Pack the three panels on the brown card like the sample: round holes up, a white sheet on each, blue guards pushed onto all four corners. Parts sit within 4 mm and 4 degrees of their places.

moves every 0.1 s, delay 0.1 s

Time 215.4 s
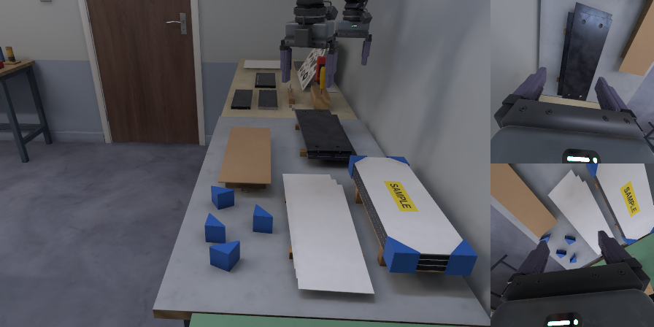C527 R539555451504600501586497449094e494432419 L587565545498600491400499503094e551474610

hold
B495499500
B483495500
B469491500
B457488500
B451486500
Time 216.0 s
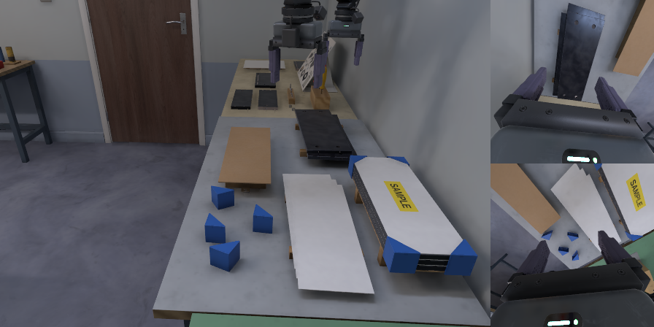C527 R526555448504600501586497449094e481432417 L575565542498600491400498503094e539474607

B452486500
B459488501
B471492501
B487496500
hold
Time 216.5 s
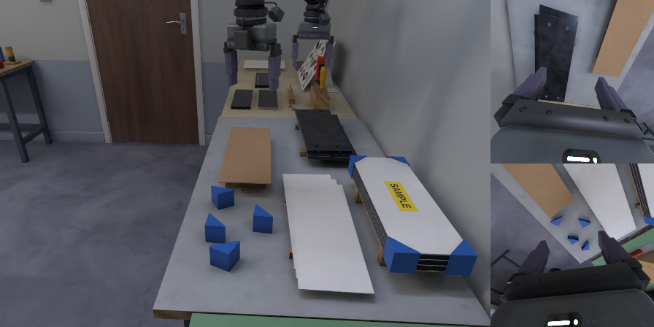C527 R506556444504600501586497449094e462432412 L554565538498600491400498503094e519474603

hold
hold
hold
hold
hold
R501498503504503499500 L496498501499494501500e501497505
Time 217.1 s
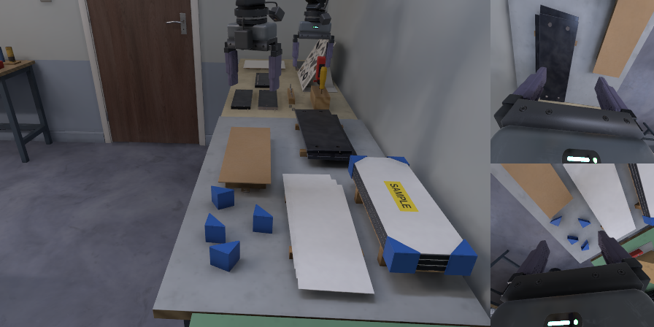C527 R508555444504600501586497449094e462432412 L556565538498600491400499503094e520474603

R502495505508506497500 L492496503498488503500e501494511
R502494506510507496500 L491495504498485504500e501496512
R503493507512508495500 L491495504498484504500e500497514
R503493508513509495500 L490495504498483504500e499496516
R503492508513509495500 L489495504498483504500e499498516
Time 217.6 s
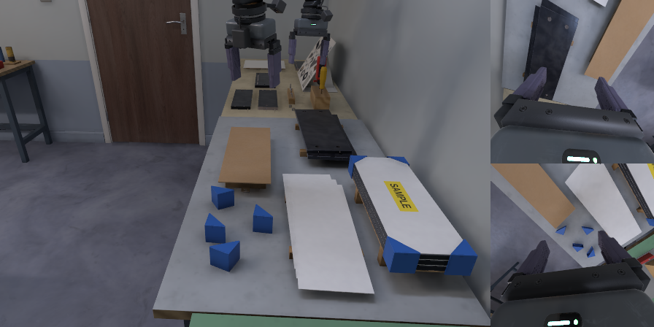C527 R509552446512598518579501439094e447440404 L551563540495599487403493478094e520472610

R504492508512510495500 L490495504497484504500
R504493509512510496500 L490495503497484505500
R506493509512510497500 L490495504498483505500
R507494508511511498500 L490495503498483504500
R507495508510512501500 L490495504498484504500
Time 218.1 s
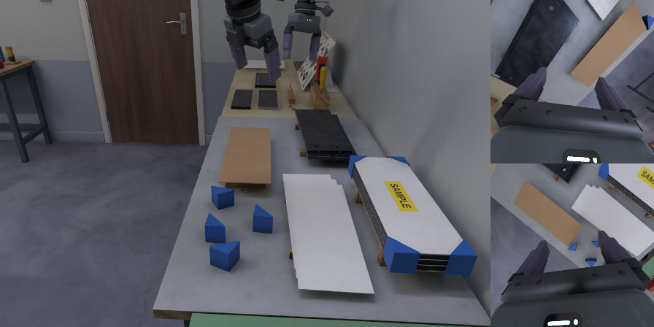C527 R512548451524590536566512426094e434449400 L546560542493598481416483449094e519474619

R508497508509513503500 L490495504498484504500
R509499507507513505500 L491495504498484504500
R509500506505513507500e502525497 L491495504498484504500
R508501504503511508500e510510499 L492496503498486503500
R506502503501509507500e518490503 L494496502498489503500
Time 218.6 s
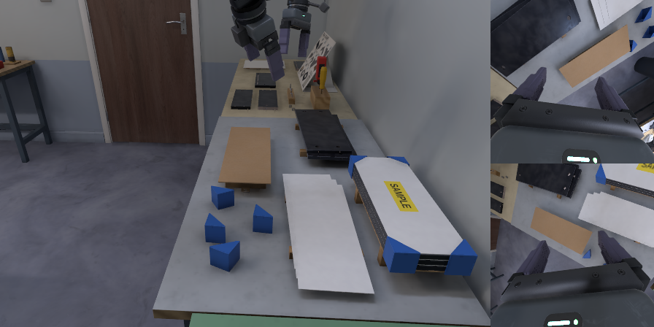C527 R516547455527587542545527415094e435457399 L540557544492596474437476426094e517477628

R506502504501507507500e523480505 L494496502498490503500
R508502505501508508500e529476508 L493496503498488503500
R509503505500509510500 L492496503498485503500
R510504505500510512500 L491495503498484504500
R509504505500510512500e535481515 L491495504498484504500
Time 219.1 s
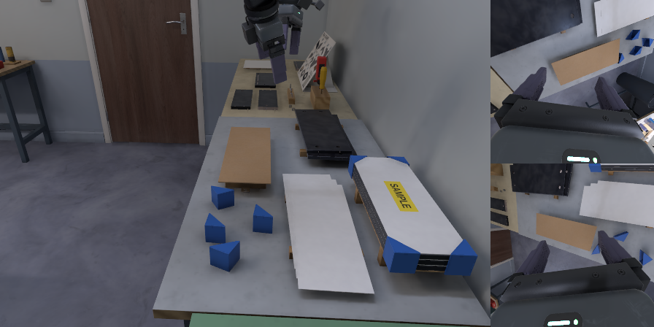C527 R520549457518590539525534410094e451444404 L536555545494595469459469414094e514480635

R509504506500510512500 L491495504497484504500
R509504506500511512500 L490495504497484504500
R508504505500510511500 L491495504498484504500
R507503504500507510500 L492495503498486504500
R504502502500504506500 L495497502499491503500
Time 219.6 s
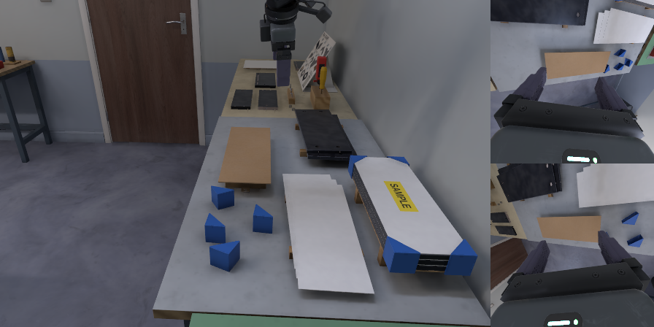C527 R525551460506592538501538407094e465440410 L532552547497593464486464408094e511482641

R502501501500502502500
hold
hold
hold
hold
hold
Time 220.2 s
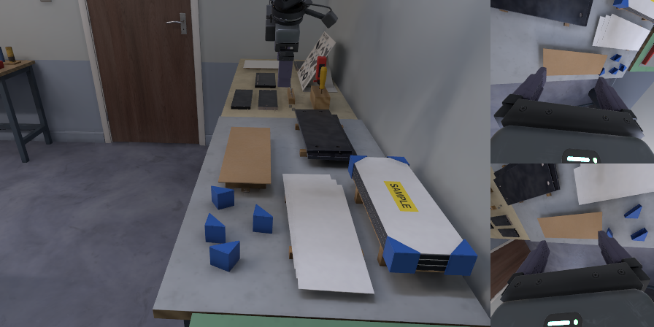C527 R526551461502593537495538407094e468439412 L531551548498593463495463407094e510482643

R500504500e499504500 L500504500e500503501
R500510500e499510500 L500510500e500509501
R499515500e499516500 L499515500e500516501
R499519500e499520500 L500519500e499520501
R500525500e501523500 L500524500e499523501
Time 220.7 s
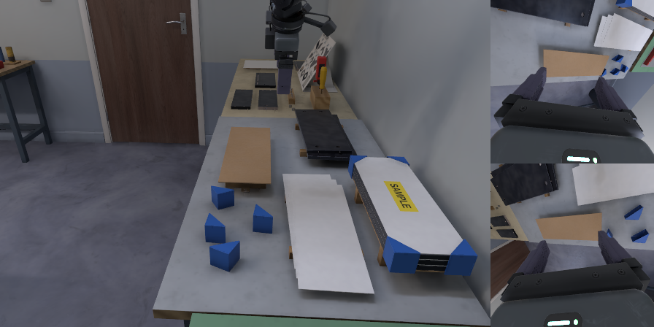C527 R526558461502593537495537407094e468446412 L530558548498593463495463407094e510489643

R500527500e503524501 L500527500e499524501
R500525500e502523500 L500526500e499524501
R500521500e500520500 L500521500e499520501
R500519500e500519500 L500519500e500519501
R500518500e499519500 L500518500e500519501
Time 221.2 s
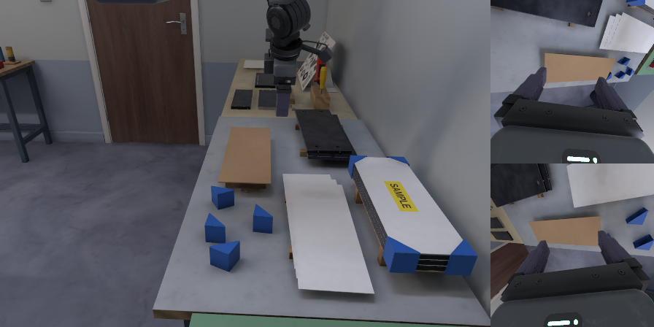C527 R526570461502593538495538407094e469456413 L530570548498593463495463407094e510499643

R500519499e499520500 L500519500e500520501
R500521500e500522500 L500521500e499521501
R500520500e500521500 L500520500e499520501
R500519500e500519500 L500519500e500519501
R500520500e500519500 L500520500e500520501
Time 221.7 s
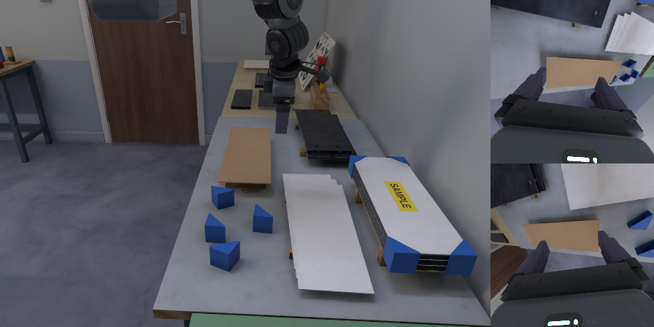C527 R526581461502593538495538407094e469467412 L530581548498593463495463407094e510510643

R500520500e500520500 L500521500e500521501
R500521500e500521500 L500521500e500521501
R500521500e500522500 L500520500e500521501
R500518500e498520499 L500518500e500520501
R500512500e497516499 L500513500e500516501
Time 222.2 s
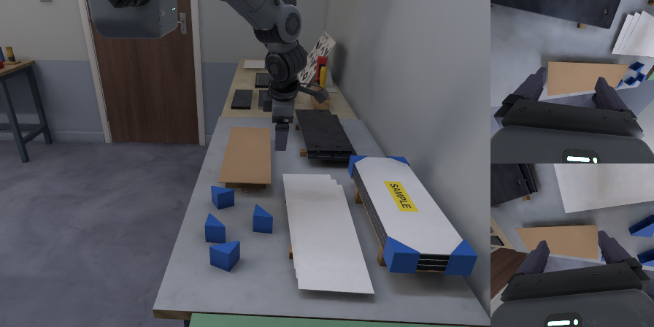C527 R526594461502593537495538407094e468481412 L530594548498593463495463407094e510524643

R500507500e498509499 L500506499
hold
hold
hold
hold
R492491500501500500500 L508504510
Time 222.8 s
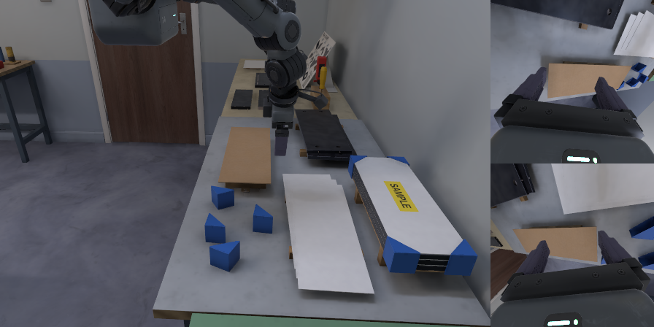C527 R526595461502593538495538407094e468483412 L530595548498593463495463407094e510526643

R484480499502501501500 L517507521499499500500
R476471499503502501500 L523509529
R469464500504502501500 L528511535500499500500
R466460503506502502500 L530512538
R466461507507502502500e447533480 L530511537
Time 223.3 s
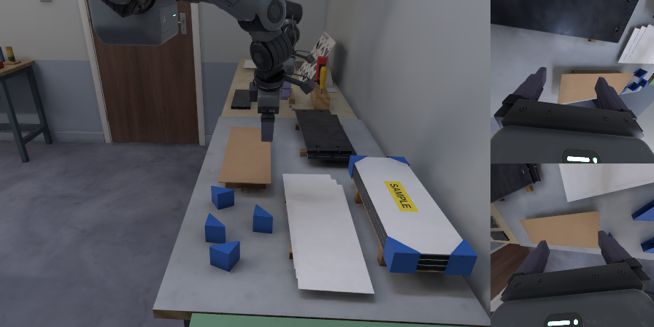C527 R514580461502590542492543410094e446484404 L542599562498593462496462408094e506526651

R471468512509502501500e455554483 L528510534500499499500
R476474517512502501500e468567489 L525509531
R481478522514501501500e480569497 L524509531500499500500
R486483528516501501500 L528510534
R493487535517500501500 L529511536
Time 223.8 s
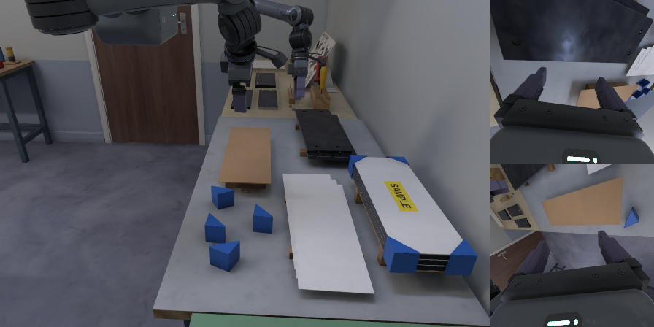C527 R500565470504579561489561421094e429519400 L557605580499592462497462408094e504525654

R500492537516499502500 L527509533501499500500
R505494536514498502500e510494499 L524508528
R508497530511497502500e515505502 L518506521500499499500
R509500523508498501500e519522505 L511504514
R509502521506498501500e521532509 L507504511
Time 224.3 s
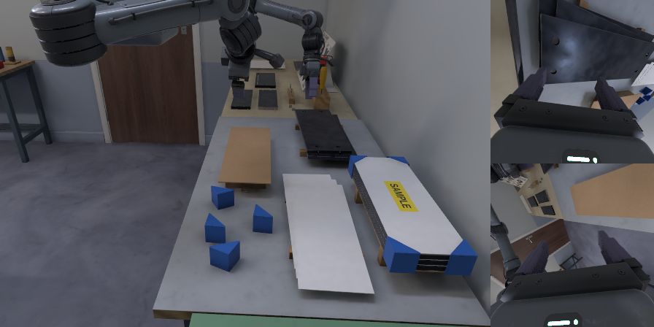C527 R502561488499561579489578439094e435525401 L570609596499592462498462408094e506524652

R509503520504498501500 L507503508
R510503520504498501500 L507502507
R514508526504497503500 L505502505
R521516535502496504500
R527522539499495503500
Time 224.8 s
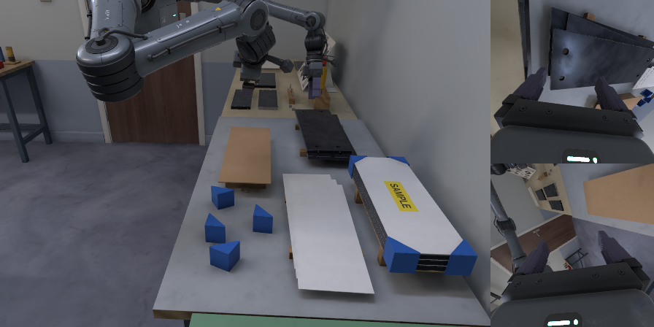C527 R508564501492554584488583445094e452543410 L573611599500593462498462408094e507524650

R530526535496495503500
R533529526492496501500 L500500500
R537531519488498499500
R541532511486499497500e542489525
R544532504484500495500e539476518
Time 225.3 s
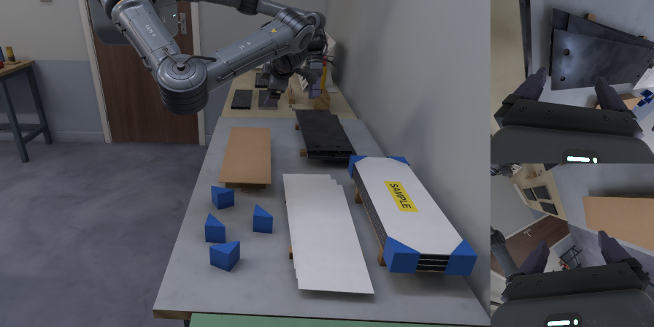C527 R526580517485565575490574434094e479547428 L573611600500593462498462407094e507524650

R545531497483501494500e535468515
R544530494483502493500e532467516
R544530492483502492500e531469520
R545530491483502493500e529471525
R546529492485502493500e527478531
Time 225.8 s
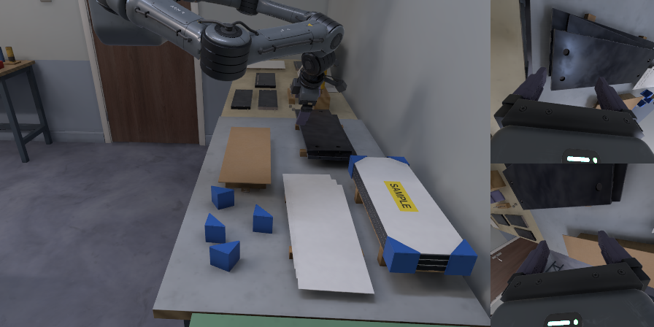C527 R551597515494586550497550414094e498530440 L573611600500593462498462407094e507524650

R545528493489502494500
R537524496494501497500
R526518498
R515510499
hold
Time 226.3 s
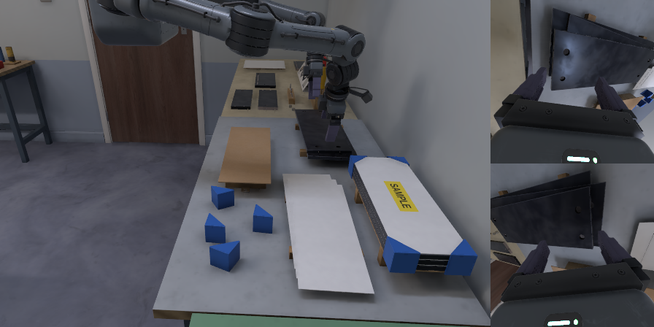C527 R571610512500593537498537407094e506527456 L573611600500593462498462407094e507524650

R500501500500500499500
hold
hold
hold
hold
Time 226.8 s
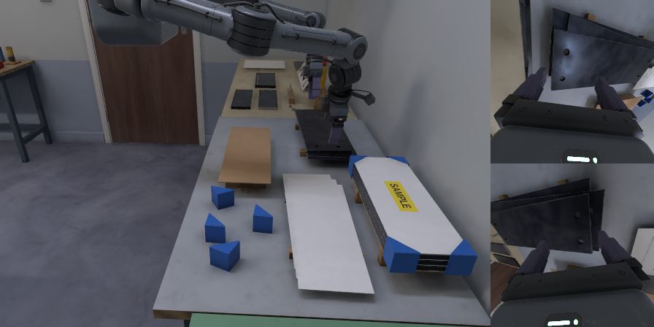C527 R571610512501593537498538407094e506528456 L573611600500593462498462407094e507524650

R500510503 L500510498
R499520506 L500520497
R498524507 L499524495
R499523507 L500521493
R501515510500501500500 L500514490
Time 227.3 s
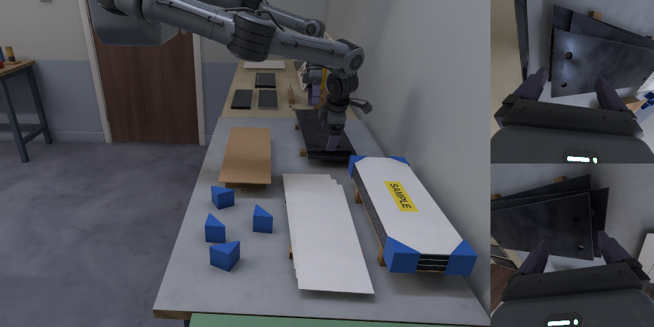C527 R571619515501593538498538407094e506531459 L573619598499593462498462407094e507528647

R501506512 L501505488
R501501513 L501501488
R500500513 L500500487
R500500514 L500499486
R500499514
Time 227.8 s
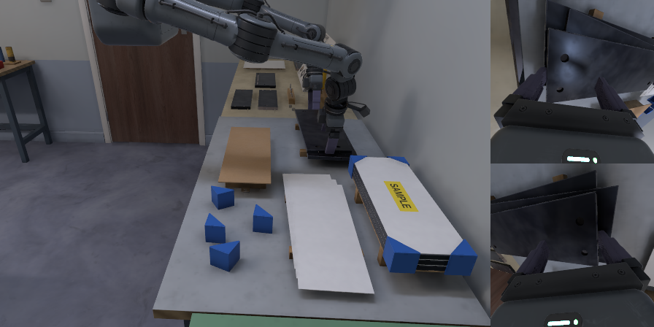C527 R571622517501594534497534406094e507533464 L573622595500594465499465406094e509530644

hold
hold
hold
R499489513 L499488486
R497480511 L497479484
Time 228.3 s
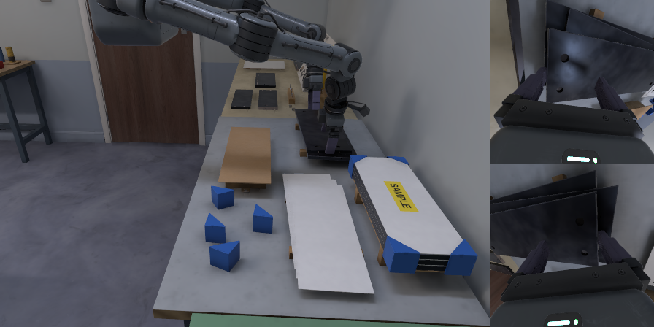C527 R571621517500594533497533406094e507532465 L572622595499594466499466406094e509529644

R489478504 L490478477
R479482497 L480482470495501500500
R471487491 L472488464
R468490489 L469490461e493501511
R467491488 L469491461
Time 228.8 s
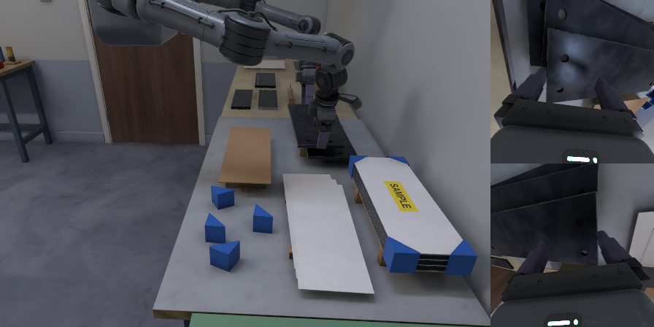C527 R559613508501594533497533406094e500531445 L561613586499594467499467406094e505527651

R467492488505500500500 L469492461
R465494487 L466494459494501500500
R463496485 L464496458
R462497484506500499500 L463497457494501500500
R462498484 L463497456
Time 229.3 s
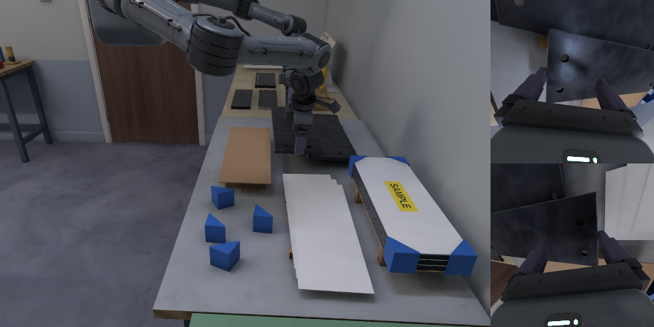C527 R541612495501595533496533406094e488531428 L544612573499594467498467406094e503529654

R462498484 L463497456494501500500
R463498484 L463497456
R462499484 L462497456494501500500
R462499484506500500500 L461498456
R462498485 L462498457
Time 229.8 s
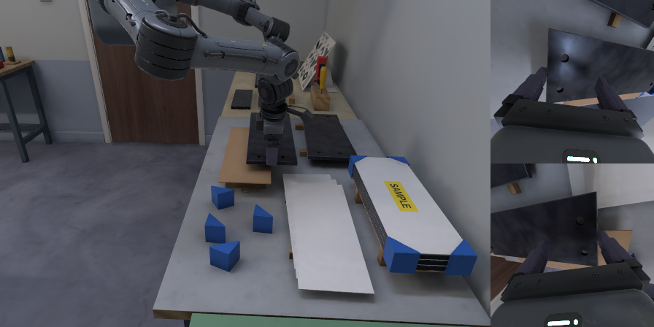C527 R518613477502594533495533406094e463527409 L522613555499594467496467406094e504535648

R464499486 L464497457
R470499490 L470496462494501500500
R478498496 L477496468
R488498505 L487497477
L495496484
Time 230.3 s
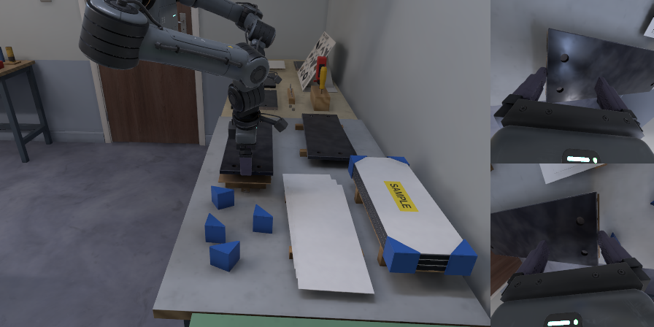C527 R504613466502595532494533406094e449522402 L508614544498594467495467406094e507539640

hold
hold
L499496485
hold
hold
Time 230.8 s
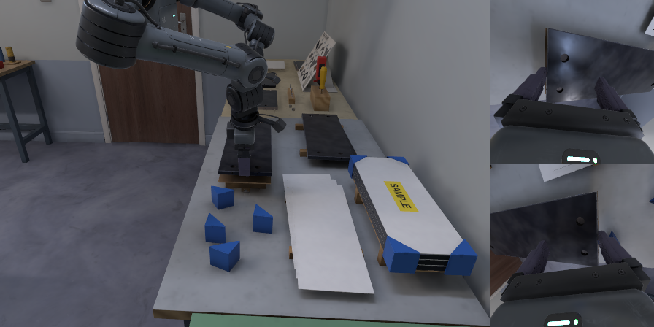C527 R503613466502595532494533406094e447521402 L508614544498595467495467406094e507540639

hold
R501504514 L499502486e497504503
R501510514 L499508486
R500511515 L499508487
R501508513 L499505487
R501503508 L500501492
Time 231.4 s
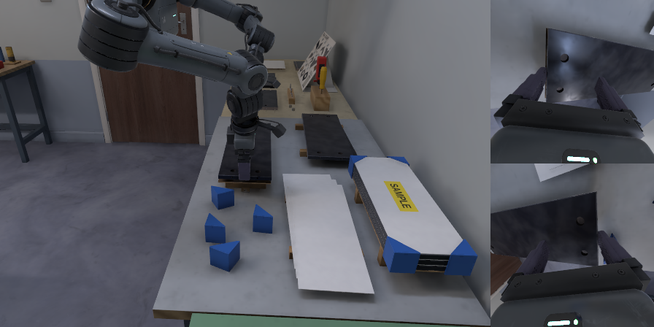C527 R503617466502595533494533406094e448523403 L508618544498594467495467406094e506541639

R500500502 L500498498
R500499497 L500497503
R500498493 L500497508
R500498493 L500499507
L500500503
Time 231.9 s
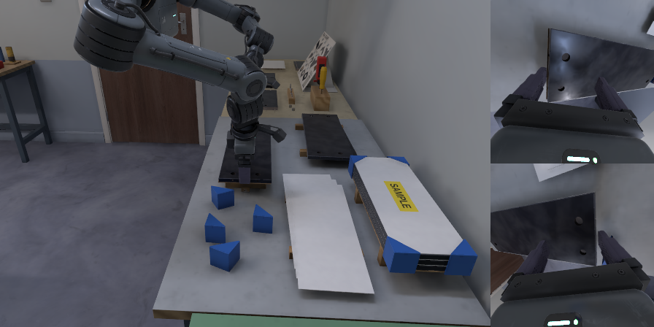C527 R504618465502593537495537407094e446522402 L508618545498593463495463407094e504542644

hold
hold
R500500500
hold
hold
R500489497 L500490502
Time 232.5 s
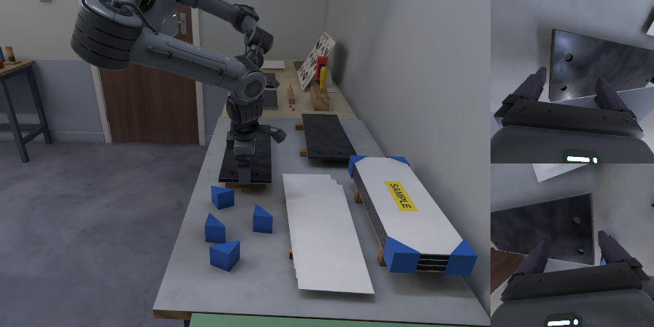C527 R503618464502593538495538407094e446522402 L508618546498593462495462408094e503542645

R501479493500502499492 L499479503
R505480483503507497500 L496472500
R506488474506511495500 L491471494
R508495468507514493500 L486472489
R510500467507515493500 L484474487
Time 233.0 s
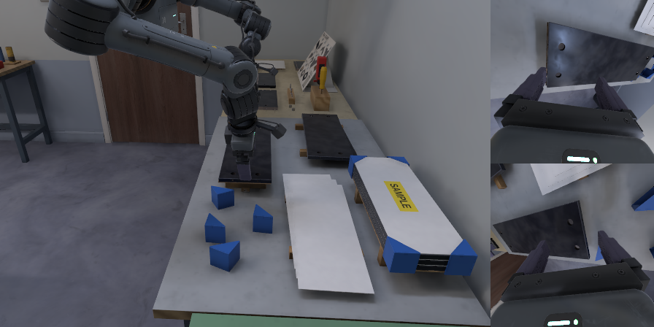C527 R506610453514589543484545412086e434513399 L504604545498592462495462408094e506536644

R510502468507516493500 L485478489e511489486
R510501468507516492500 L488483491e511485488
R509501467507515492500 L493491495e507488493
R509501466507515493500
R510501467507516493500
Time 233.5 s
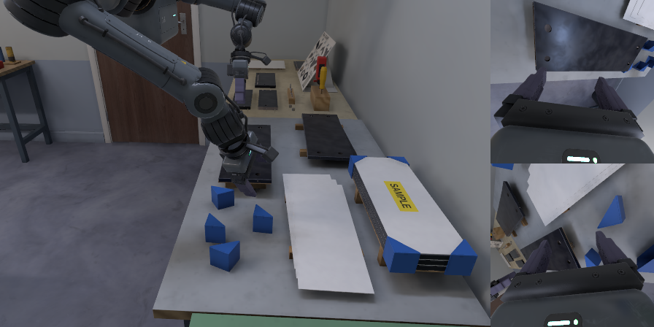C527 R512611435539579546467559426086e425507399 L499596541498593462495462408094e510530639

R510501466507516492500
R510501466507515492500
R509501466506515493500
R510501466506516493500
R509501466507516492500
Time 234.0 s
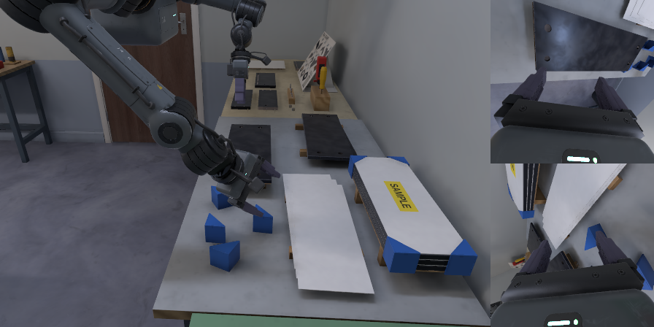C527 R517611416563567540457573446086e423506399 L499596541498593462495462408094e510530639

R509501465507516492500
R510500465507515493500
R510500466507515493500
R509501465507516492500
R508501464506516492500
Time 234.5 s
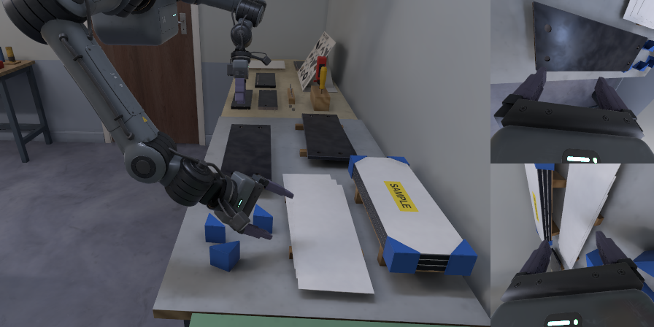C527 R522612396581552527456585471086e426512399 L499596541498593462495462408094e510530639

R509501464506516493500
R509501464507516493500
R508500464507516492500
R507500467506514493500
R506501471505512494500e513516504
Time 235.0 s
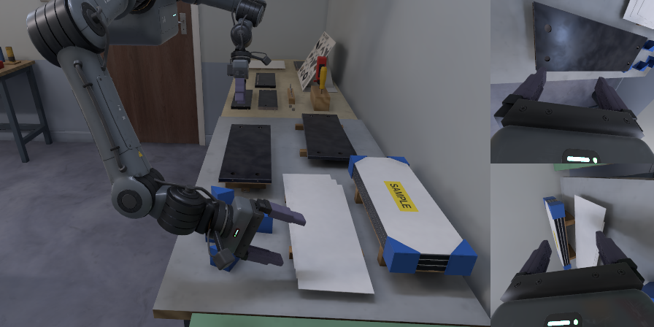C527 R526612378592539509462592492086e431521400 L499596541498593462495462408094e510530639

R504500483503508496500
R502499495
R499501499
hold
hold
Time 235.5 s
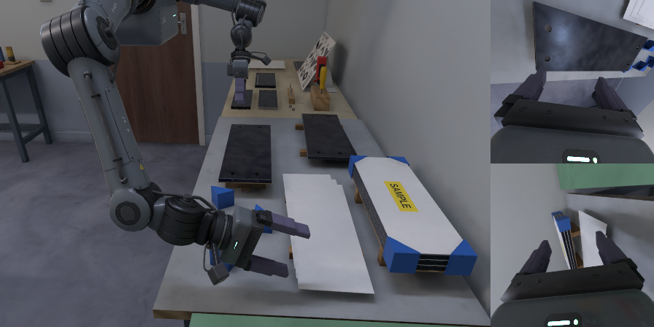C527 R527612372594534502466594499086e435525401 L499596541498593462495462408094e510531639

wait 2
R501507500
R501514500
R502519501
R502521500
R502519500
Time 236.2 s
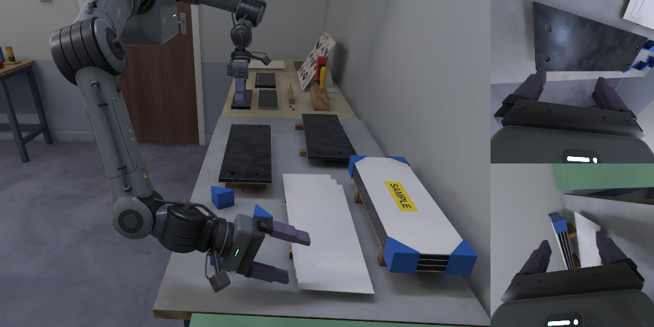C527 R528618372594534502466594499086e438533403 L499596541498593462495462408094e510531639

R502515500
R505510500
R508506500
R511502500
R513500500
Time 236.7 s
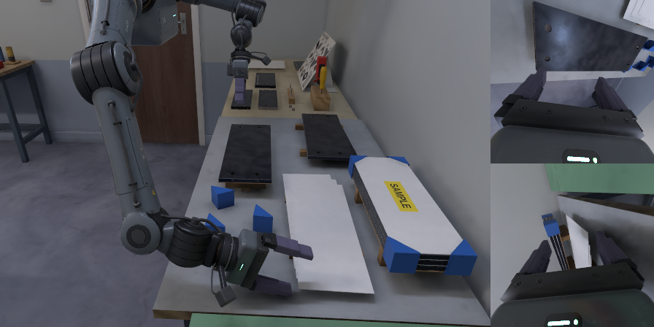C527 R530625372594534502466594499086e441540406 L499596541498593462495462408094e510531639

R514500500
R513500500
R508500501
hold
hold
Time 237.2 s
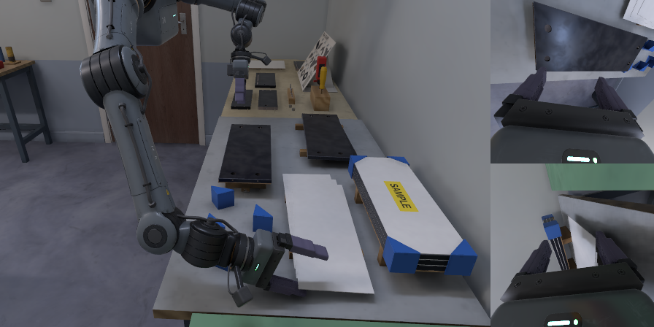C527 R536625372594534502466594499086e444541407 L499596541498593462495462408094e510531639

R500500499500500500460
R500500500500500500460
R500500500500500500460
hold
R500500500500500500460
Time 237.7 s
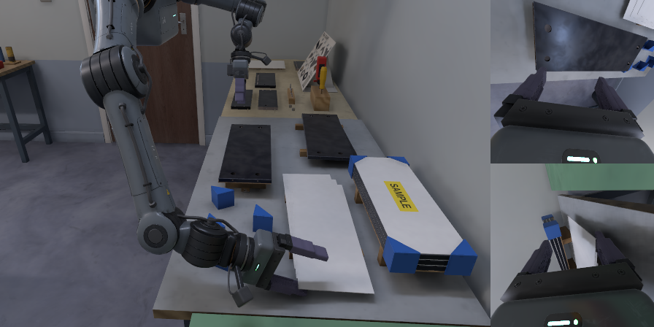C527 R536625372594534502466594499068e444542408 L499596541498593462495462408094e510531639

R500500500500500500460
R500500500500500500460
R500500500500500500460
R500500500500500500460
R500500500500500500468
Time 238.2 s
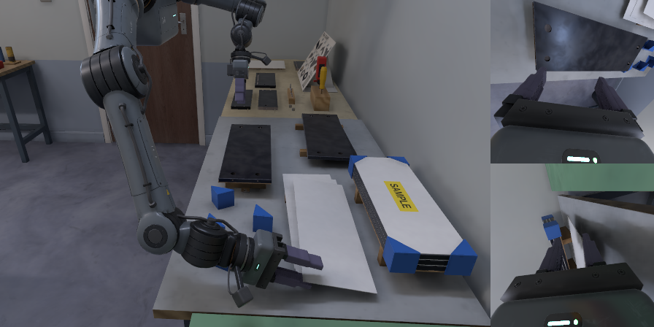C527 R536625372594534502466594499025e444542408 L499596541498593462495462408094e510531639

hold
hold
hold
hold
hold
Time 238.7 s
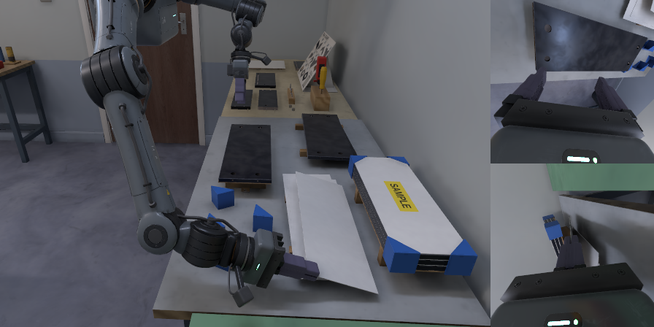C527 R537624372594533502467594500001e444542408 L499596541498593462495462408094e510531639

hold
R497493501499500496500
R496483501499500490500
R496474501499500486500
R495469502499501483500
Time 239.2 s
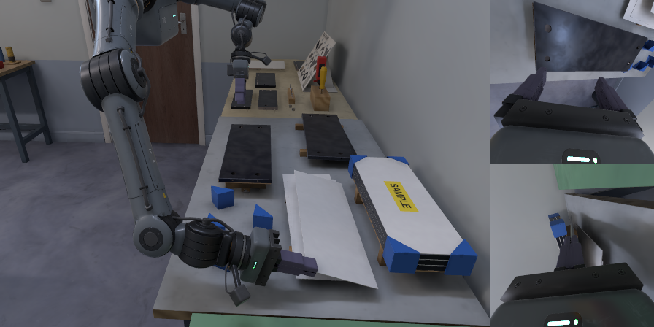C527 R535619372597523502477597500000e442545409 L499596541498593462495462408094e510531639

R489468508499502483500
R481470516498504484500
R475475523497507488500
R472481529497509493500
R476486527497508496500e483482492
